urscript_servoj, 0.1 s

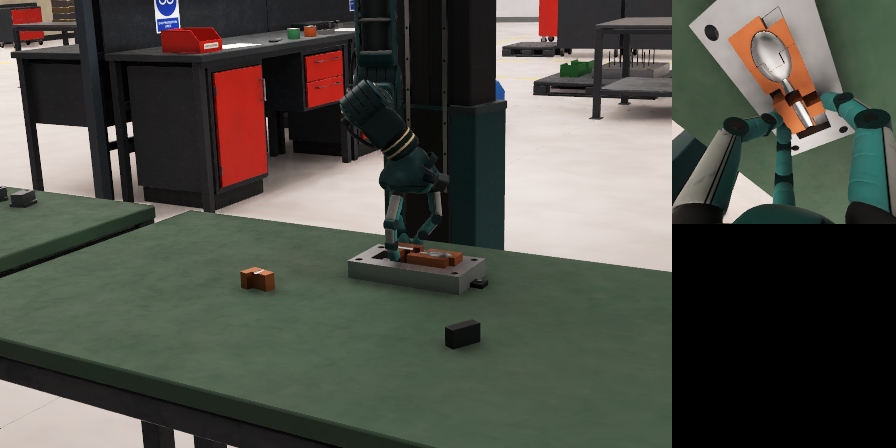R joints -36 -13 112 40 -101 91, 213 180 50, 0 -1 -100, 68 -74 1, 32, tips 0 -9 152, 47 27 154, -8 5 153. Torso joints 802. Base. Camera 1378 1130 497, -70 -67 -26, -68 73 -4
servoj([-0.6302, -0.2224, 1.9469, 0.6952, -1.7670, 1.5857])
rq_move(199)
set_thumb([0.000, -0.009, 0.152])
set_index([0.047, 0.027, 0.154])
set_middle([-0.008, 0.005, 0.153])
set_torso([0.802])
set_base([0.000, 0.000, 0.0000])

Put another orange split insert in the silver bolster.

servoj([-0.6472, -0.2242, 1.9438, 0.6941, -1.7512, 1.5943])
rq_move(226)
set_thumb([0.000, -0.004, 0.150])
set_index([0.028, 0.016, 0.152])
set_middle([-0.002, 0.001, 0.149])
set_base([0.000, 0.000, 0.0004])
